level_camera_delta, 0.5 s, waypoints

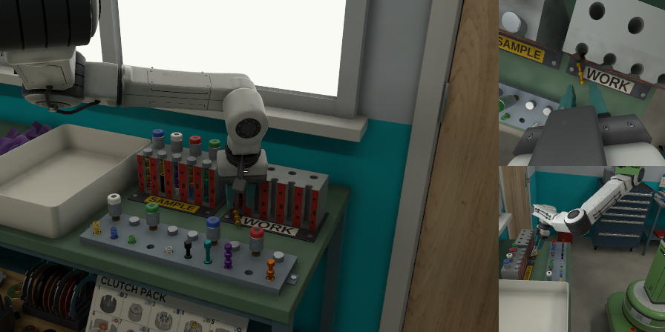R -9 561 994, -4 95 31, 99 0 14, 28. Base. Camera 1434, 1 44 90, 100 -2 0

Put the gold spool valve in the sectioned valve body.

R500557500500500500500 B500500500
